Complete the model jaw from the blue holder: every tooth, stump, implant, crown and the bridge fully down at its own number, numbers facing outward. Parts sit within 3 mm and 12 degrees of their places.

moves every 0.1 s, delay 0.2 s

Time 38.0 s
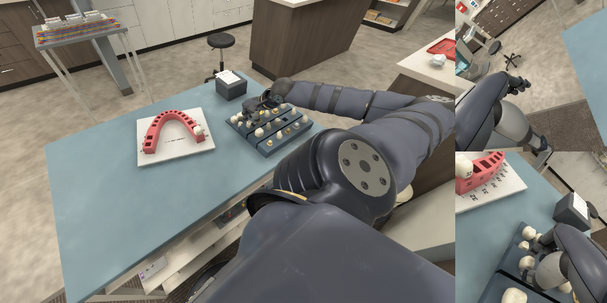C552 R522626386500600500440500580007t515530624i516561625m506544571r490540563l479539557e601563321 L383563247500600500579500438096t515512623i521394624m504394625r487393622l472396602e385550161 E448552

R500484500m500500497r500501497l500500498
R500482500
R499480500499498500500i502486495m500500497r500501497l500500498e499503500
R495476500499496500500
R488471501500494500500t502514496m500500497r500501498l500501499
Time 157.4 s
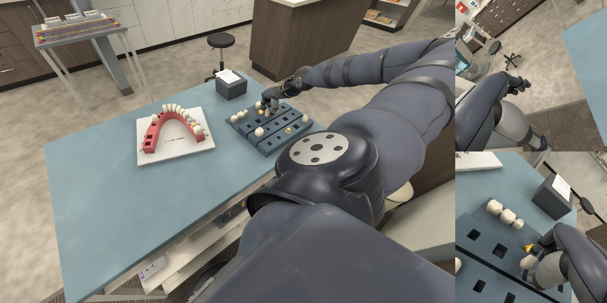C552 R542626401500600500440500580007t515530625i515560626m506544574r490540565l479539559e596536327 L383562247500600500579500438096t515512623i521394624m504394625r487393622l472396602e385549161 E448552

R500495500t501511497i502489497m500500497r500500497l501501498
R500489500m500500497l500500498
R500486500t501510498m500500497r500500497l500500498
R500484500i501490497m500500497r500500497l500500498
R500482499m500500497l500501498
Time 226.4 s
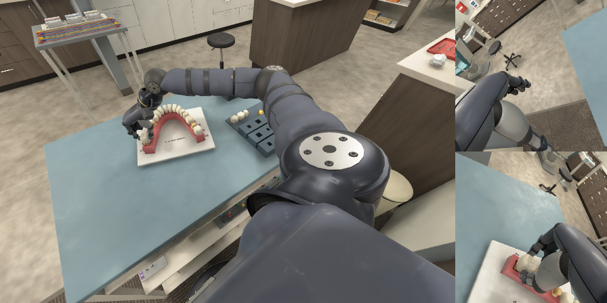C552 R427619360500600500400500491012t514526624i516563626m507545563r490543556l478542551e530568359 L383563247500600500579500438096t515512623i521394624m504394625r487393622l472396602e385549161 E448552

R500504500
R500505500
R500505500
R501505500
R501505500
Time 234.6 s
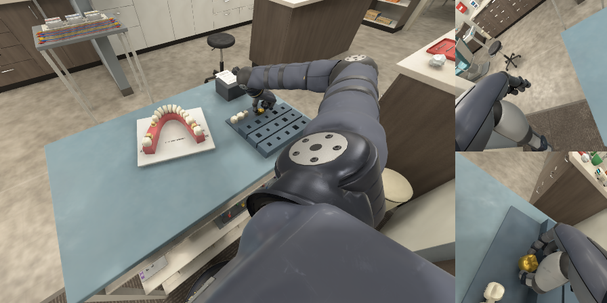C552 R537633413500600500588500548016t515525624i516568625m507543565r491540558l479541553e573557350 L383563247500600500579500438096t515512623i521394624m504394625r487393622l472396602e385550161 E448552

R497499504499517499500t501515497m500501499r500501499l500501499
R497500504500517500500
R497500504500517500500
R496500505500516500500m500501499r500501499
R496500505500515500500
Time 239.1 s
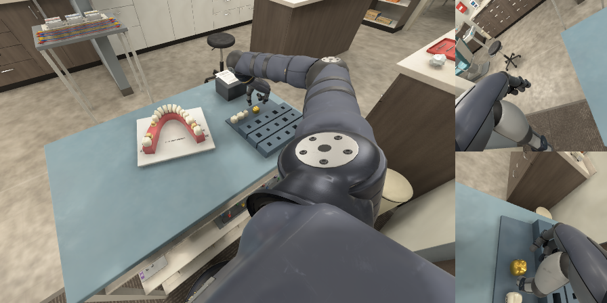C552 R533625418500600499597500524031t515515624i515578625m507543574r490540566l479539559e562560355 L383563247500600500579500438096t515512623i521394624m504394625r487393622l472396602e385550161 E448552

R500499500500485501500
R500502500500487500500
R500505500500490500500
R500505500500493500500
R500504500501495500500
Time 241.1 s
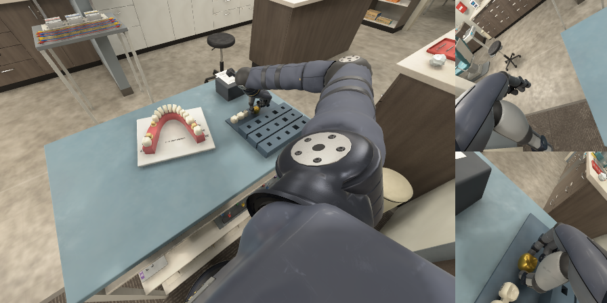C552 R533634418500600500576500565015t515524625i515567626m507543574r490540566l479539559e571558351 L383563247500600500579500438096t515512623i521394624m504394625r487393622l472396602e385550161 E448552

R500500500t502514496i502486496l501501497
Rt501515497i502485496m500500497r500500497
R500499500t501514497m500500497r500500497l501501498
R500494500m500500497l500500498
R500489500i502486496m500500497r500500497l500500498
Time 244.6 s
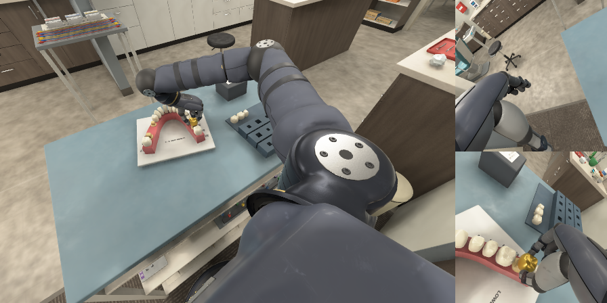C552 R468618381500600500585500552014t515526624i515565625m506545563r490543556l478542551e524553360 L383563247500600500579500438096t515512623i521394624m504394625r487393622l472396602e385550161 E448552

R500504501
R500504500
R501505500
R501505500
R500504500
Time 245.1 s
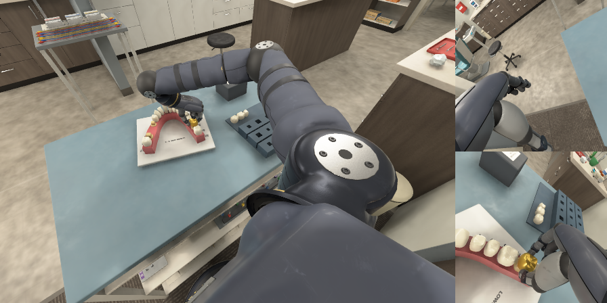C552 R468620381500600500585500552014t516526624i515566625m506545563r490543556l478542551e523554360 L383563247500600500579500438096t515512623i521394624m504394625r487393622l472396602e385550161 E448552

R500504500
R500505500
R500504500
R500502500
hold
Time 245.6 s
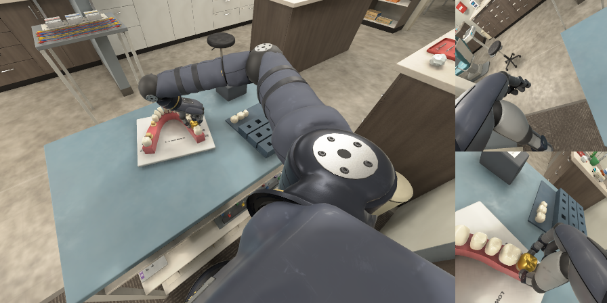C552 R468623381500600500585500552014t516526624i515566625m506545563r490543556l478542551e523556360 L383563247500600500579500438096t515512623i521394624m504394625r487393622l472396602e385550161 E448552

hold
Rt501508498i501491498
Rt500501500i500499500
Rt500499500i500502500
Rt500497500i500503500
Rt500496500i500504500
Rt500492500i500508500m500499503r500499502l500499501
Rt500492500i500510500m500500506r500498505l501497503
R500500499m500498507r500499504l500499504
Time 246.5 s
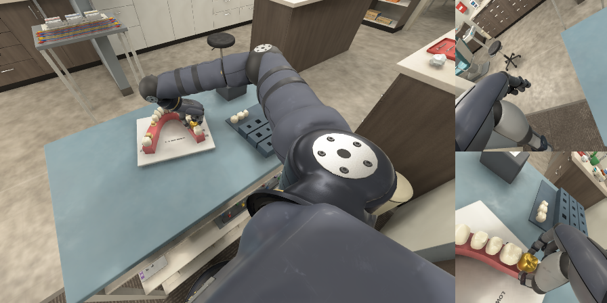C552 R468623381500600500585500552019t516523624i515569626m506545563r490543556l478542551e523556360 L383563247500600500579500438096t515512623i521394624m504394625r487393622l472396602e385550161 E448552

Rt499497500m500500506r500498506l500499503
Rm500500505r500499505l500501504
Rl501499504
Rm500500503r500500502l501499504
R500497500r500500502
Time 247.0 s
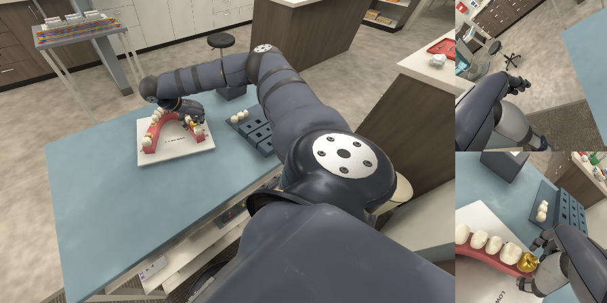C552 R468623381500600500585500552031t515515624i515579626m506543572r490541563l478540555e523556360 L383563247500600500579500438096t515512623i521394624m504394625r487393622l472396602e385550161 E448552

R500492500
R500488500500499500500
R501485500
R503484501500496500500
R505484503500491500500
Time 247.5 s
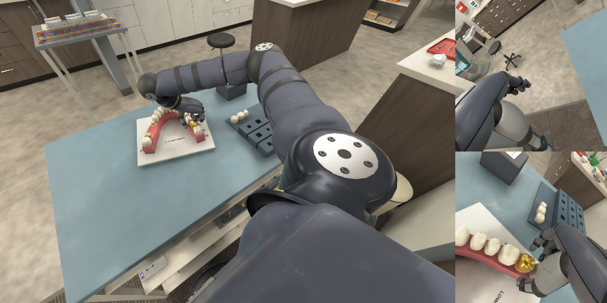C552 R468620381500600500585500553031t515515624i515579626m506543574r490540566l479539559e524555360 L383563247500600500579500438096t515512623i521394624m504394625r487393622l472396602e385550161 E448552

R510484506500486500500
R517486510500482500500
R522489513500479500500
R526493514500477500500
R528496515500476500500
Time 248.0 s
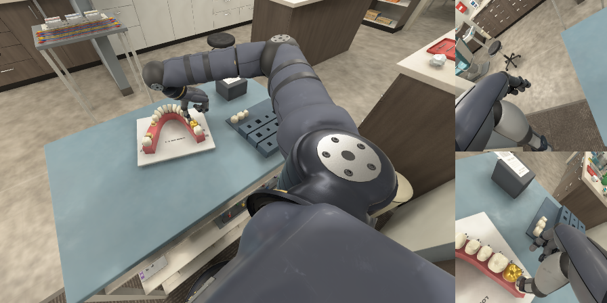C552 R473612384500600500572500569031t515515624i515579626m506543574r490541566l479539559e533551361 L383563247500600500579500438096t515512623i521394624m504394625r487393622l472396602e385550161 E448552

R528498516500476500500
R528500516500477500500
R528500516500477500500
R528500516500476500500
R528499515500476501500
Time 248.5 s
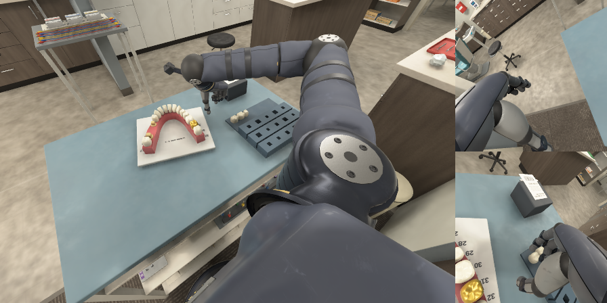C552 R488610392500600500535500594031t515515624i515579626m506543574r490541566l479539559e558550357 L383563247500600500579500438096t515512623i521394624m504394625r487393622l472396602e385550161 E448552

R528500515500476501500
R528503516501476500500
R527507515500476500500
R526511514500476500500
R522516513500477500500
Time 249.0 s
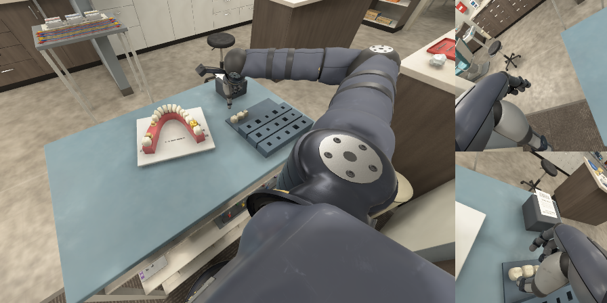C552 R503610401500600500489500599031t515515624i515579626m506543574r490541566l479539559e580551345 L383563247500600500579500438096t515512623i521394624m504394625r487393622l472396602e384550161 E448552

R517521509500478500500
R511521506500481501500
R506519504500485501500
R503516502501489500500
R501513500501493500500
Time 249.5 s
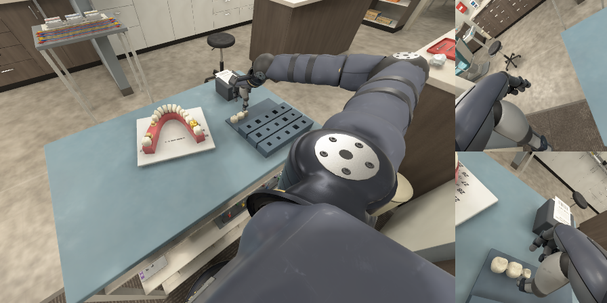C552 R514619407500600499449501586031t515515624i515579626m506543574r490541566l479539559e588551339 L383563247500600500579500438096t515512623i521394624m504394625r487393622l472396602e384550161 E448552

R501509500500496500500
hold
hold
hold
hold
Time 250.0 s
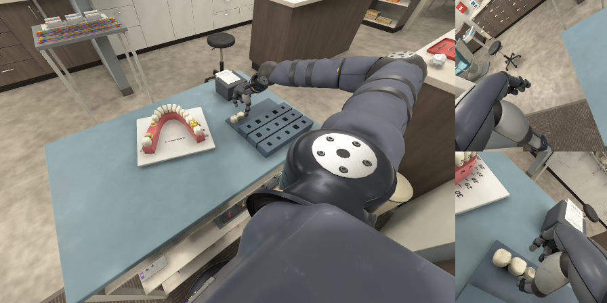C552 R515625408500600500439500579031t515515624i515579626m506543574r490541566l479539559e587551340 L383563247500600500579500438096t515512623i521394624m504394625r487393622l472396602e385550161 E448552

R499505499t500504500i500496500
R499511499t500505500i500495500
R500514499t500505500i500495500
R500515500t500504500i500494500
R500514500t500504500i500494500
R500511500t500504500i500494500
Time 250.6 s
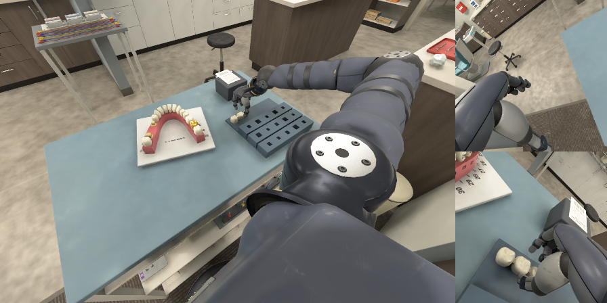C552 R514629407500600500439500579025t515519624i515575626m506543574r490541566l479539559e586551341 L383563247500600500579500438096t515512623i521394624m504394625r487393622l472396602e385550161 E448552

R500506499t500504500i500494500
R500502499t500504500i500494500
Rt500501500i500494500
Rt500501500i500497499
Rt501507499i501492498m500500499r500500499l500500499
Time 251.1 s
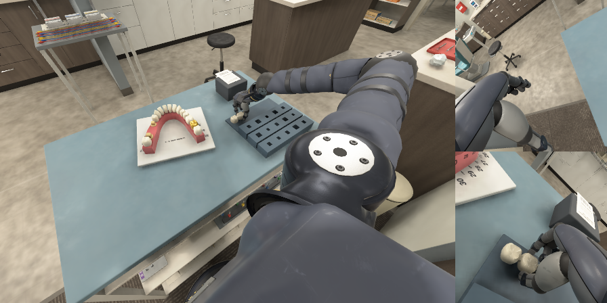C552 R514634407500600500439500579016t515523625i516567626m506543574r490541566l479539559e584551342 L383563247500600500579500438096t515512623i521394624m504394625r487393622l472396602e385550161 E448552

Rt501513497i501488496m500500497r500500497l500500497
Rt501516496i502486495l501500497
Rt501515496m500500497r500500497
R500499500t501516496i502485495m500500497r500500497l501501498
R500494500t501515496i502485496m500500497l501500498
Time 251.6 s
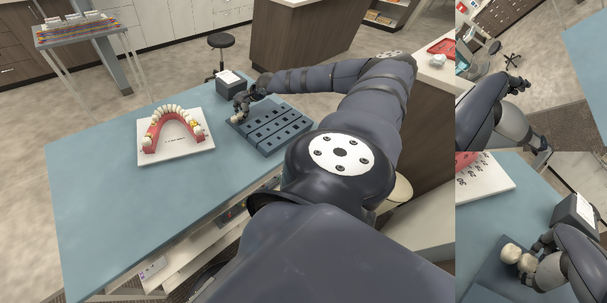C552 R514634407500600500439500579014t515525624i515565625m506544572r490540564l479539557e584551342 L383563247500600500579500438096t515512623i521394624m504394625r487393622l472396602e385550161 E448552

R500489500m500500497r500500497l500500498
R500484500m500500497r500500497l500500498
R500479500500499500500
R499474500500497500500m500500497r500501497l500501498e507502494 Le499500500
R496472499500495500500e505502494
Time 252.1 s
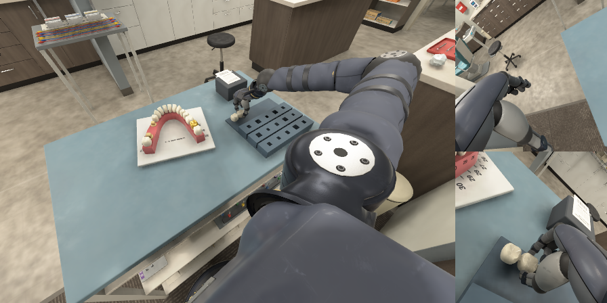C552 R514630407500600500439500579014t515525624i515565626m506544568r490540560l479539554e586551341 L383563247500600500579500438096t515512623i521394624m504394625r487393622l472396602e385550161 E448552

R489468496500492500500m500500497e501500498
R481465493499490500500e497499502
R469472489499488500500i502484495m500501498r499501499l500501499e491500508
R458482485500487500500
R453491484500487500500
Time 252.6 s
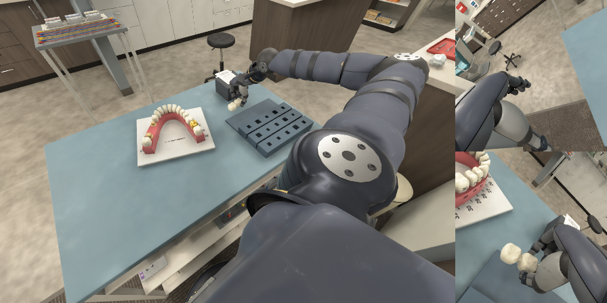C552 R510614406500600500430500571014t515525624i515565626m506544564r490541557l479540552e587551339 L383563247500600500579500438096t515512623i521394624m504394625r487393622l472396602e384549161 E448552

R452497484500487500500
R452500483500487501500
R453500482500488501500
R453500483500488500500e468497519
R452499483500487500500e465496518
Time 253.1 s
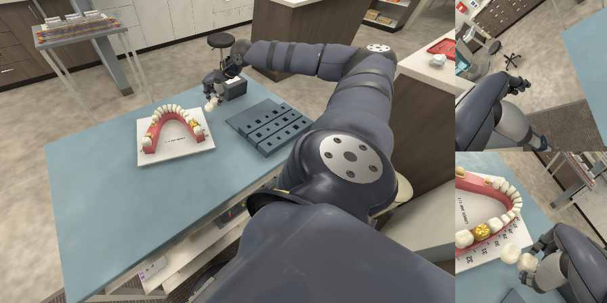C552 R485609397500600500414500551014t515525624i515565625m506545563r490542556l478541551e576551348 L383563247500600500579500438096t515512623i521394624m504394625r487393622l472396602e385549161 E448552

R452499483500487500500e464496515 Le501499499
R453500483500487500500e463498514
R453500483500488501500e461499512 Le501500500
R453500483500488501500
R453500484500487501500
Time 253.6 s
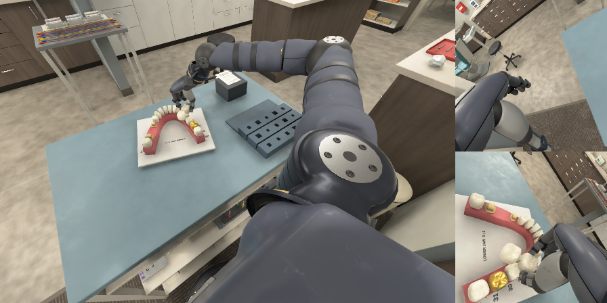C552 R458610387501600500404501529014t515525624i515565625m506545563r490542556l478541551e556550357 L383564247500600500579500438096t515512623i521394624m504394625r487393622l472396602e385550160 E448552

R454500484500488500500
R459503485500489500500e461502503
R466507487500491501500e467502501
R478512492500494501500
R490516496
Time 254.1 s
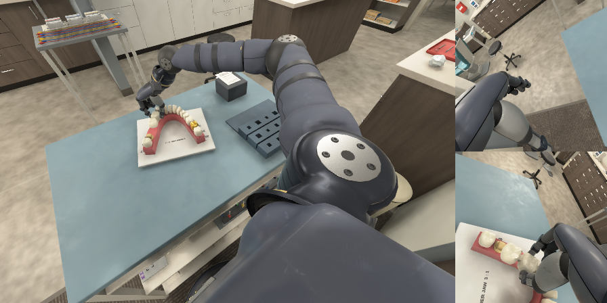C552 R433611378501600499400501505014t515525624i515565625m506545563r490542556l478541551e533551361 L383564247500600500579500438096t515512623i521394624m504394625r487393622l472396602e385550161 E448552

R497516499
R500512500
R501506500
hold
R500500500
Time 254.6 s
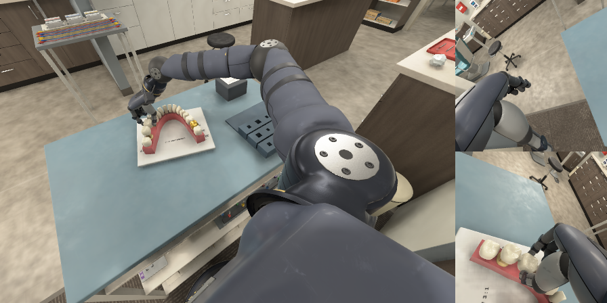C552 R426618376500600499400500500014t515525624i515565625m506545563r490542556l478541551e526554360 L383563247500600500579500438096t515512623i521394624m504394625r487393622l472396602e385550161 E448552

hold
Rt501516496i503483495r500501499
R500501501t500517495i503482494
R500502501
R500503500
R500504500
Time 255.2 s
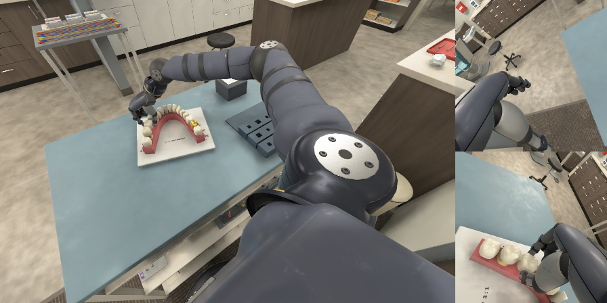C552 R426619377500600499400500500014t515525624i515565625m506545563r490543556l478541551e526554361 L383563247500600500579500438096t515512623i521394624m504394625r487393622l472396602e385550161 E448552

R500505500t502518495i503482494
R500504500
R500504500
R500505500
R500505500
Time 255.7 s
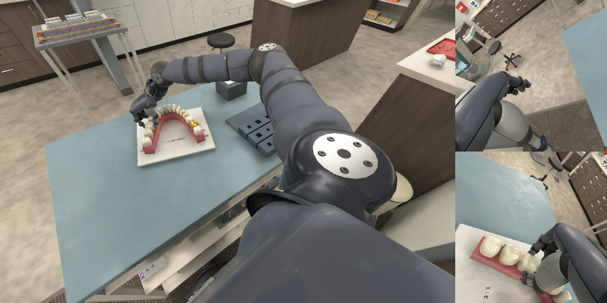C552 R426621377500600499400500500014t513525624i515565625m506545563r490543556l478541551e525555360 L383563247500600500579500438096t515512623i521394624m504394625r487393622l472396602e385550161 E448552

R500505500
hold
Rt503518496
hold
hold
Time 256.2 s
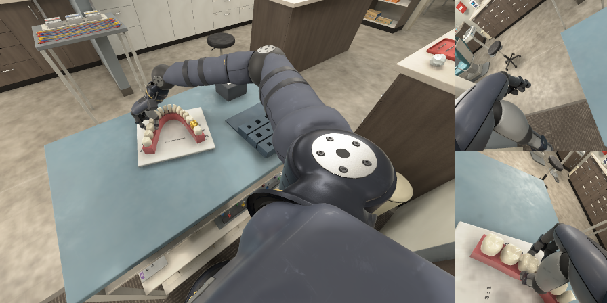C552 R426623377500600499400500500014t514525624i515564625m506545563r490543556l478541551e525557360 L383563247500600500579500438096t515512623i521394624m504394625r487393622l472396602e385550161 E448552

Rt501509498i501491498
Rt500500499i500500501
Rt500499500i500502500
Rt500497500i500502500
Rt500497500i500503499
Rt500492500i500510500m500499503r500499502l500499502
Rt501493500i500510500m500499506r500497503l501497503
Rt501496500m500500507r500498506l501498505
Rm500500506r500499504
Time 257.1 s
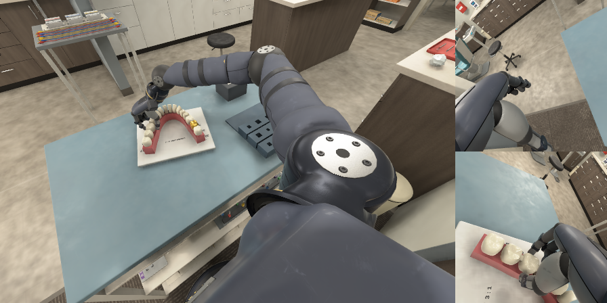C552 R426624377500600499400500500022t514520624i515570625m506544563r490542556l478541551e525557360 L383563247500600500579500438096t515512623i521394624m504394625r487393622l472396602e385550161 E448552

Rm500500505
Rm500500504r500500502l500500502
Rm500500503r500500502
R500497500r500500502l500500502
R500493500r500500502
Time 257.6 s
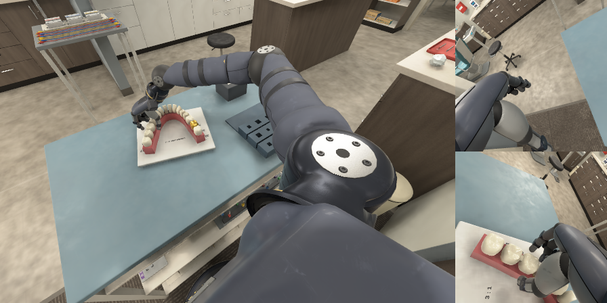C552 R426624377500600499400500500029t514516624i515577626m506544573r490540562l479539556e525557360 L383563247500600500579500438096t515512623i521394624m504394625r487393622l472396602e385550161 E448552

R501488500r500500502l501500502
R501486500r500500502
R500483500
R500479500
R502474500500501500500e505485501
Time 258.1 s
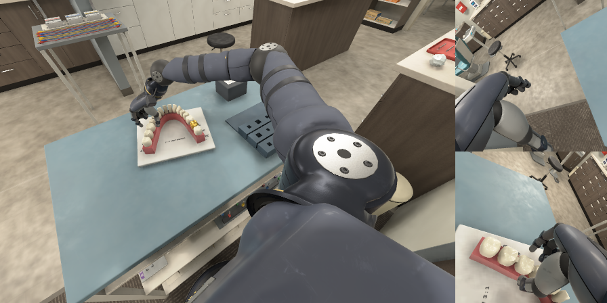C552 R426619377500600499400500500029t514516624i515577626m506544574r490540565l479539559e526555361 L383563247500600500579500438096t515512623i521394624m504394625r487393622l472396602e385550161 E448552

R505468500500502500500
R510462500500503500500
R517459501500503499500
R527462502500503499500
R538473502500503500500
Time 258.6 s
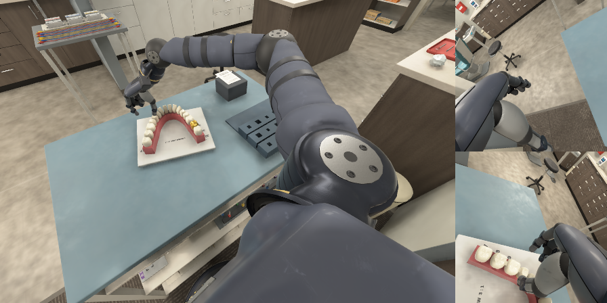C552 R428603377500600500400500503029t514516624i515577626m506544574r490540566l479539560e530548361 L383563247500600500579500438096t515512623i521394624m504394625r487393622l472396602e385550161 E448552

R545484503500503500500
R549494503500503500500
R550499503499504500500
R550500503499504499500
R550500503500503499500
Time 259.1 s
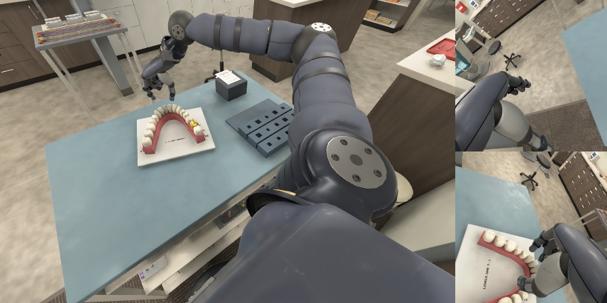C552 R449590378499600500400499509029t514516624i515577626m506544574r490540566l479539560e551545358 L383563247500600500579500438096t515512623i521394624m504394625r487393622l472396602e385550161 E448552

R550500503500503499500
R550500503499503499500
R550500503499503500500
R548500503500503500500
R545500503500503500500e530508475
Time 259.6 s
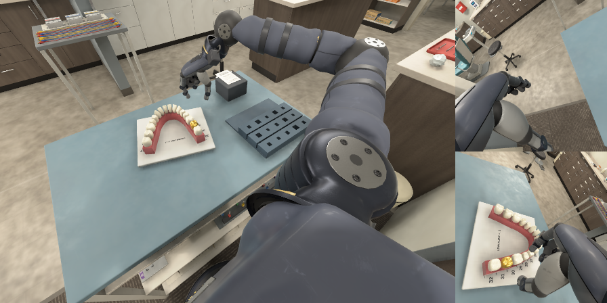C552 R478590380500600500401500516029t514516624i515577626m506544574r490540566l479539560e575549349 L383563247500600500579500438096t515512623i521394624m504394625r487393622l472396602e385550161 E448552

R539500502e523510478
R532500502500502499500
R524500501
R517501501
R510500501
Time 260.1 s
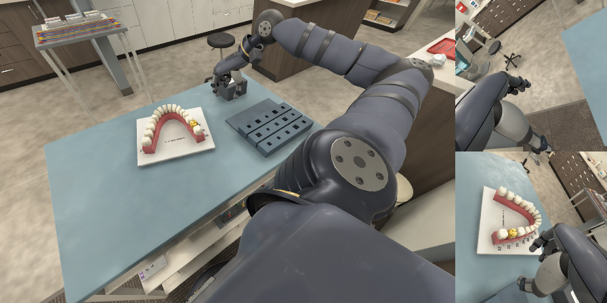C552 R501590382500600500402500521029t514516624i515577626m506544574r490540566l479539560e591553336 L383563247500600500579500438096t515512623i521394624m504394625r487393622l472396602e384549161 E448552

R504500500499501500500
R500500500
hold
hold
hold
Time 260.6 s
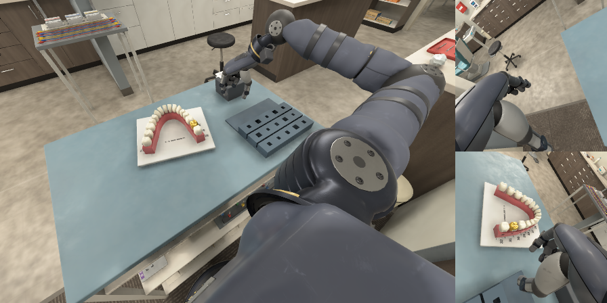C552 R506590382500600499403500523029t514516624i515577626m506544574r490540566l479539560e593554333 L383563247500600500579500438096t515512623i521394624m504394625r487393622l472396602e385549161 E448552

hold
hold
hold
hold
hold
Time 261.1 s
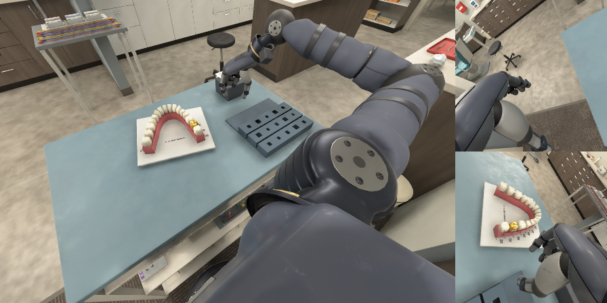C552 R506590382500600499403500523029t514516624i515577626m506544574r490540566l479539560e593554333 L383563247500600500579500438096t515512623i521394624m504394625r487393622l472396602e385549161 E448552

hold
hold
hold
hold
hold
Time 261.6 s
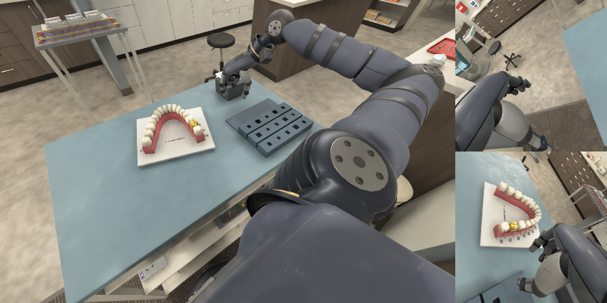C552 R506590382500600499403500523029t514516624i515577626m506544574r490540566l479539560e593554333 L383563247500600500579500438096t515512623i521394624m504394625r487393622l472396602e385549161 E448552

done
